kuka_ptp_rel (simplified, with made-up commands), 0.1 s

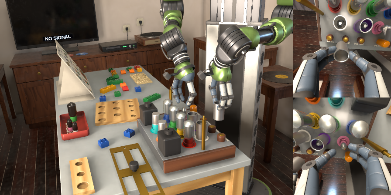R joints -26 -27 111 28 -52 133, 293 -73 134, 0 0 -100, -48 -88 0, 31, tips 0 -24 145, 12 24 146, -12 26 146. L joints -18 -11 103 38 -107 72, 329 73 163, 0 0 -100, -67 -74 0, 27, tips 0 23 145, 12 -21 146, -12 -22 145. Torso joints 824. Base. Camera 1225 349 570, -78 -50 -38, -52 85 -6

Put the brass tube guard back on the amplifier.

R: PTP_REL {A1 1.89, A2 1.72, A3 0.08, A4 0.24, A5 -2.21, A6 -0.40}
R: GRIP(36.5)
R: SET_index({index_x 0.0, index_y -1.2, index_z 0.6})
L: GRIP(11.8)
